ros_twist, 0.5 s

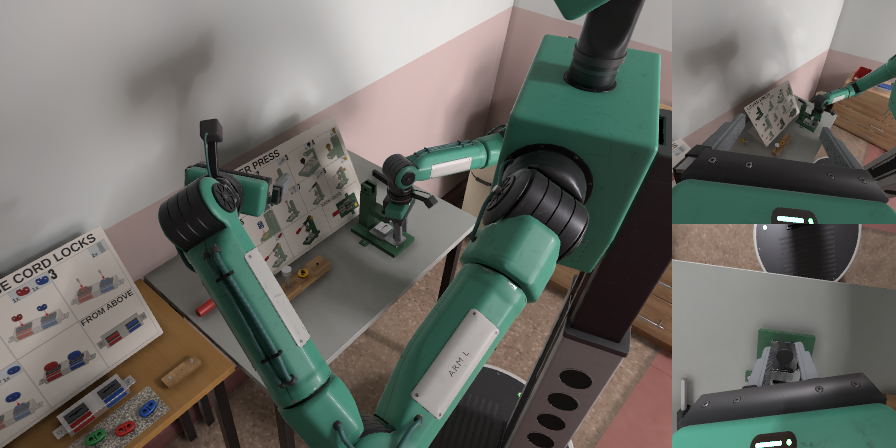R 378 -178 53, -11 0 -99, 1 100 -1, 33. L 500 330 570, 26 -88 -39, -97 -24 -10, 110. Base. Camera 96 883 1081, 30 -67 -68, -91 -42 1

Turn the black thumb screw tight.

right_twist: {linear: {x: 0.006, y: -0.007, z: -0.033}, angular: {x: 0.01, y: -0.01, z: 0.83}}
right_gripper: {position: 0.015}
left_twist: {linear: {x: 0.000, y: 0.000, z: 0.000}, angular: {x: 0.00, y: 0.00, z: 0.00}}
left_gripper: {position: 0.110}
cmd_vel: {linear: {x: 0.000, y: 0.000}, angular: {z: 0.000}}
